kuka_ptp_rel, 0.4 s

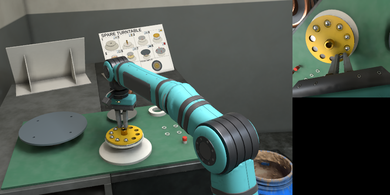R joints -9 12 79 0 88 46, 773 119 94, 0 0 -100, 60 80 0, 14. Camera -316 416 701, 86 -31 -41, -37 -93 -5

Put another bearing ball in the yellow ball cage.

PTP_REL {A1 -0.03, A2 -0.03, A3 0.07, A4 0.00, A5 -0.06, A6 0.02}
GRIP(28.5)
